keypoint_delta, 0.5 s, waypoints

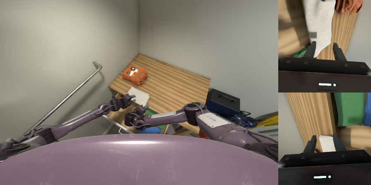R 53 701 277, 51 64 57, -42 77 -48, 47. L -53 702 371, 52 64 57, 43 -77 48, 48. Base. Head 0 58. Camera 1235, 0 85 53, 100 0 0

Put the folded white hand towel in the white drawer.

R500500500 L501500500 B511498614
